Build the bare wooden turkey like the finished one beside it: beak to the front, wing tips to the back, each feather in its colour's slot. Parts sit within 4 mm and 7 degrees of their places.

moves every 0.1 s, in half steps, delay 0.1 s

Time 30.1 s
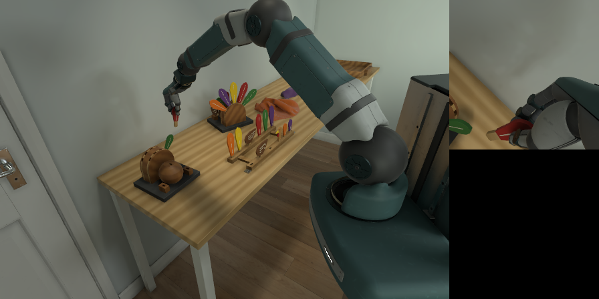C531 R443600488502599513424494564002t515540625i524557625m506556625e521517403

R450532443500488500500
R465536461500492500500
R483524480
hold
hold
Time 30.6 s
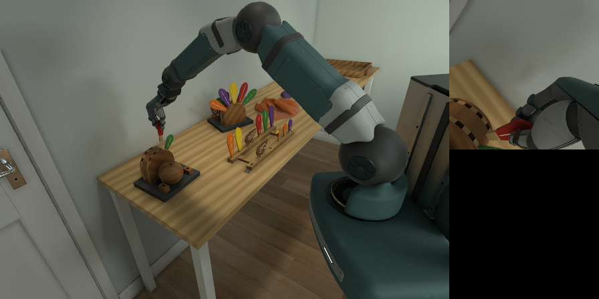C531 R433607477501599513419494558002t515540625i524557625m506556625e516519401

hold
R496516496498500500500
R494530494
R494534494498498498500
R496526494
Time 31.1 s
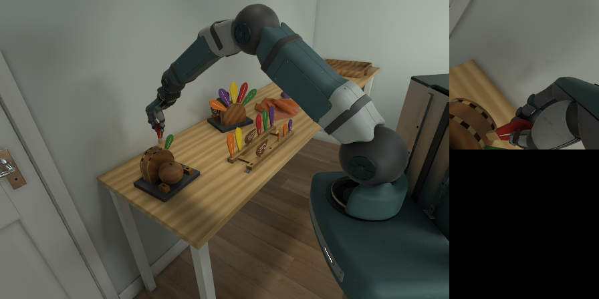C531 R432611476502599512419494558002t515540625i524557625m506556625e515521402

R498514496
hold
hold
hold
R500506500
R498512498
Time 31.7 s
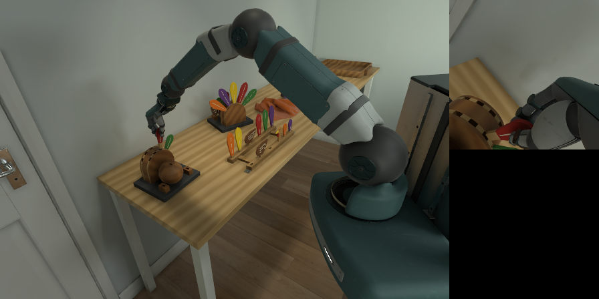C531 R432613475502599512418495557002t515540625i524557625m506556625e514522402

R496516498
R498516496
hold
hold
hold
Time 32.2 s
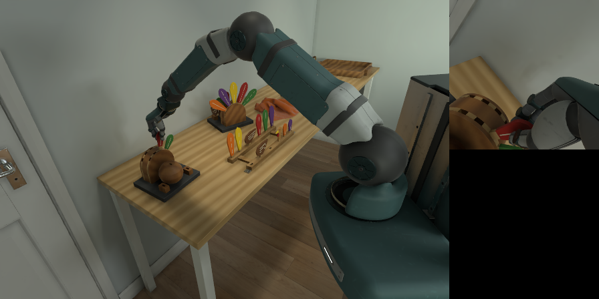C531 R432617475502599512418495557002t515540625i524557625m506556625e513523403

R498508500
R496516498500498498500
R496518498
R498514498
R500508498
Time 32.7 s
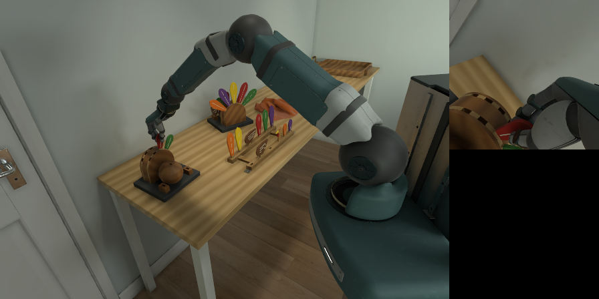C531 R431620474503599511418496556002t515540625i524557625m506556625e512525403

hold
hold
hold
Rt500504499i499498500m500498499
Rt501500500i500499500m500499500
Rt500498500i500502500m500502500
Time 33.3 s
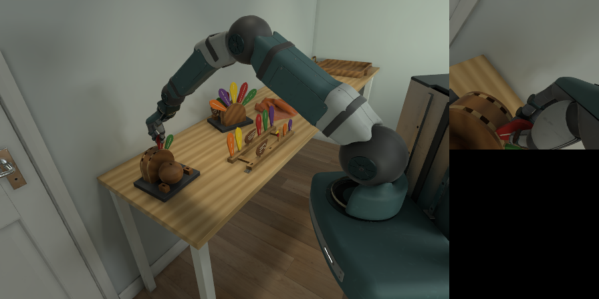C531 R431620474503599512418496556002t515539625i524558626m506556625e512525403

Rt500496500i500504500m500504500
Rt500492500i500508500m500507500
R500498500t500493500i500505500
Ri500501500m500503500
Rt500499500
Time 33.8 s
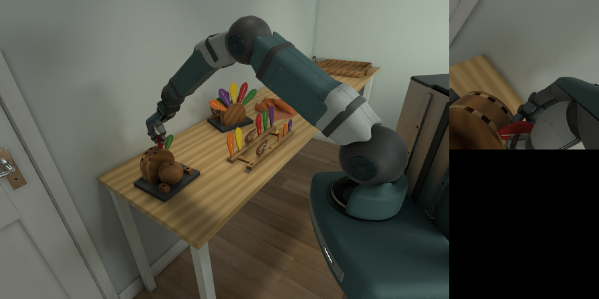C531 R431620474503599511418496556017t515531625i524564625m506563625e512525403

hold
hold
hold
Rt500500499
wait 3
R504472504t500498500i500502500m500501500
R512448512
R535442523504502498500
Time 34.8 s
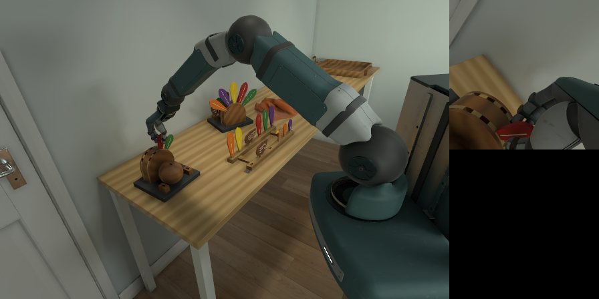C531 R432616475503599512418496557018t515530624i524563626m506563625e514522403

R563456534508502496500m500501500
R589474543512500496500
R607492547514500494500
R619504545514502492500
R623512541514502492500
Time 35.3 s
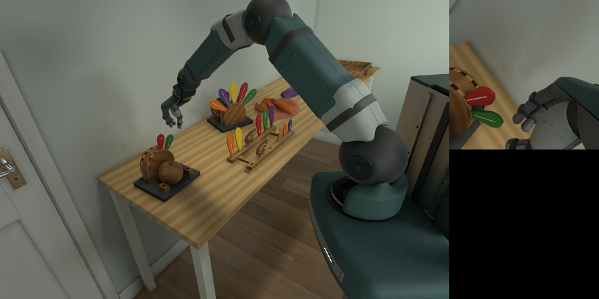C531 R453609485507597521418493557020t515530624i524564626m506564625e526513403

R627516536516502490500
R627520530516502490500
R627522524516502488500
R630524520516502488500
R630528514516504486500
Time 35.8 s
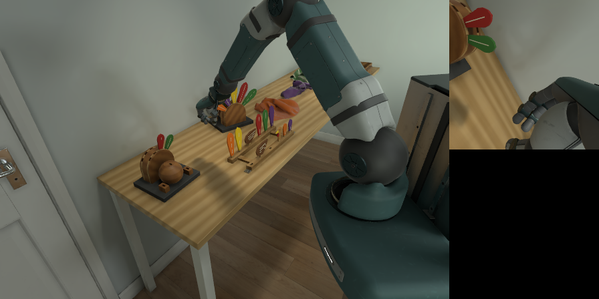C531 R486613493515592536419491557020t515529624i524564626m506564625e538507404

R628534506514504486500
R626544500514504484500
R620552495514504484500
R604564493512504486500
R584574490510504488500
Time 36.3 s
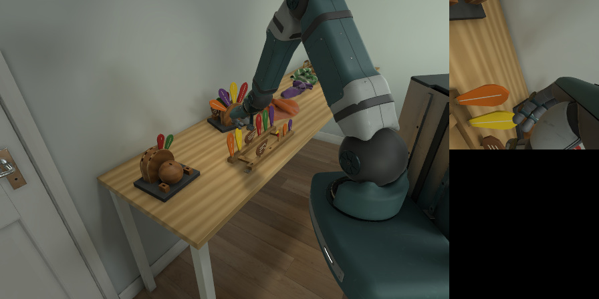C531 R519624494528584547420493559020t515529624i524564626m506564625e546508409

R554578492506502492500
R528576493
R510564496
R502550498
R500528498
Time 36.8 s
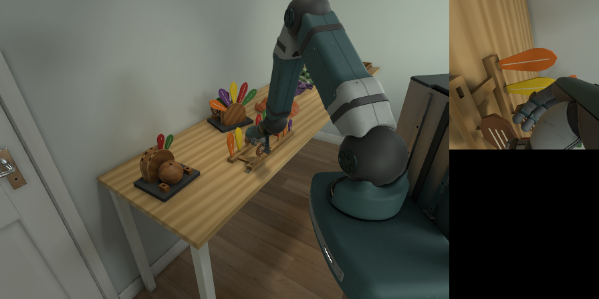C531 R528643492532581550420495560020t515529624i524564626m506564625e546519420

hold
R500500500
hold
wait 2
Rt500504500i500494500m500495500
hold
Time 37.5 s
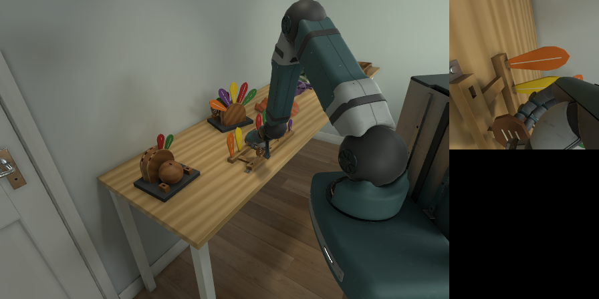C531 R528646492532581550420495560016t515531624i524562626m506562625e546520420

Rt500504500i499494500m500495500
Rt500503501i499494500m500495500
Rt500503500i500494500m500495500
Rt500504500i500494500m500495500
Rt500505500i500495500m500495500
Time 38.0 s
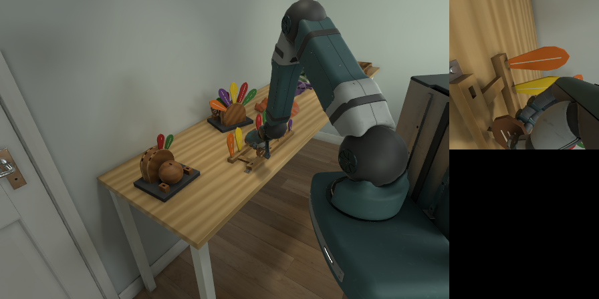C531 R528646492532581550420495560004t515535625i524554626m506555626e546520420

Rt500501499i500498499m500499499
Rt500505498i499496498m500498498
Rt501509496i498495497m500497497
Rt501511497i499497498
Ri499498498
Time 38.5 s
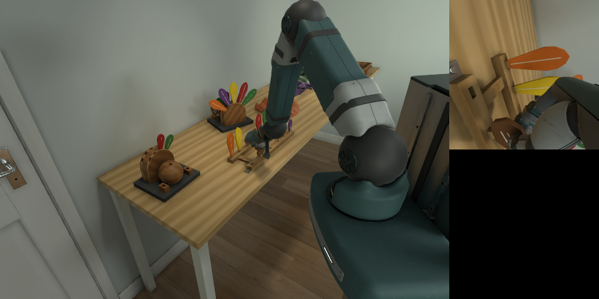C531 R528646492532581550420495560002t515535624i523551626m507553624e546520420

Ri500498498m499498500
Rt501510497i499498498
Ri500497498
R500486500
R502464502
R502440504
R500422510500500498500
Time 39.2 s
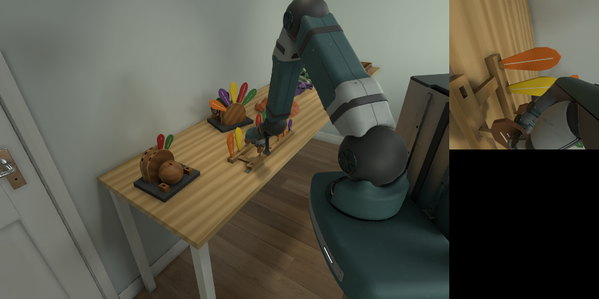C531 R529639492532580550420495560002t514535624i524550626m506553625e547515416

R487416530502498498500i499499499m500497498
R468420557502496498500
R450436581502494498500
R437460596502492498500
R427478606502490498500
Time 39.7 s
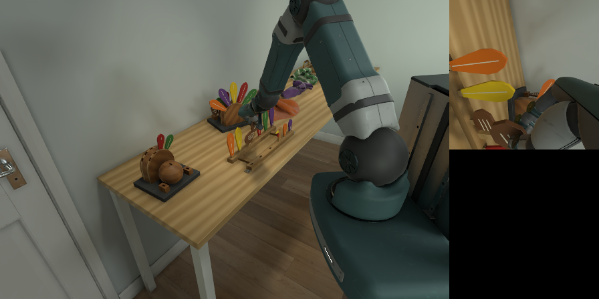C531 R519621509531579553417495556002t514535624i523550626m506554625e546511413

R423486608502490498500
R419490604504490498500
R415492602504490498500
R417492596504490498500
R420492588504492498500
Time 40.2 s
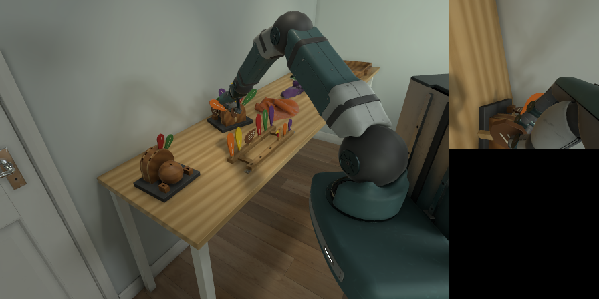C531 R496617540529577557413497548002t514535624i523550626m506554625e538531425

R428492578504492498500t503510497i500499499
R438490564504494500500
R455492543504496500500
R477498519
hold
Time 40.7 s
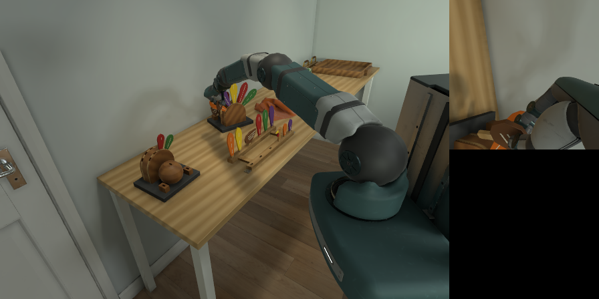C531 R485615552527576559411497545002t514535624i524550626m506554624e532552432

hold
R498500498
R494494494502500502500
R486484486504500504500
R481474479504500506500
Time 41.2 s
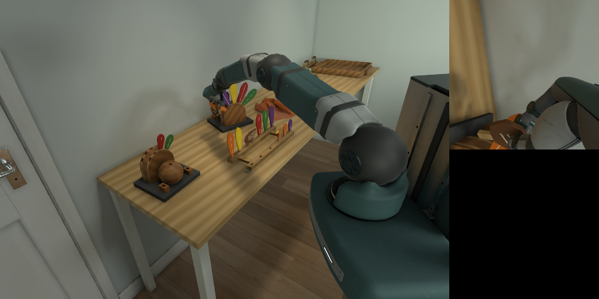C531 R483614550526576560411495545002t514535624i524550626m506554624e532549431

R477470475504500508500
R481476479504500508500
R490488488
hold
hold
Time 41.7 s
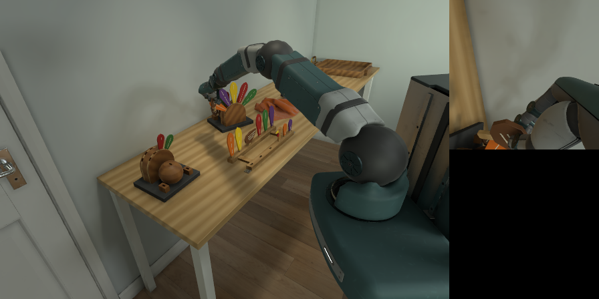C531 R480609546522575562411489545002t514535624i524550626m506554624e531542428

hold
B499500505
B497500513
B496500524
R498498498 B494500534
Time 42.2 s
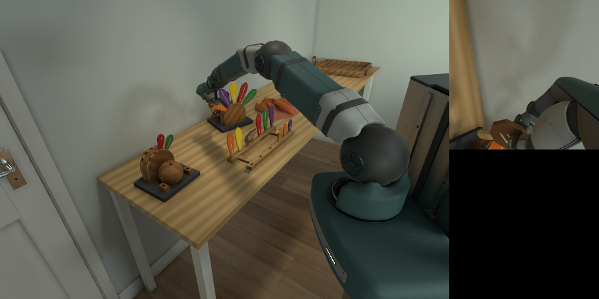C531 R474609543520575563410489541002t514535624i524550626m506554624e529542426

B492500543
B491500551
Rt504510497m500496498 B490499558
R498500500 B488499565
B487499570
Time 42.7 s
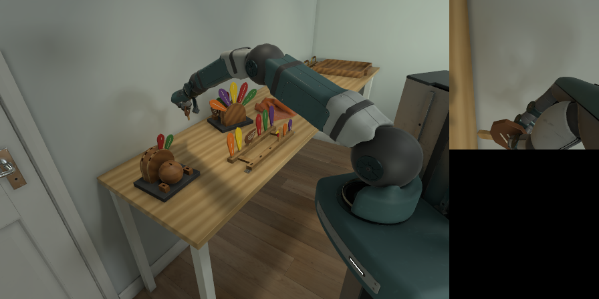C531 R444609518507575565403489523002t515535624i524550626m506553624e521542415

B486499574
R501500498 B485499578
R499500497 B485499580
B485499582
B485499582
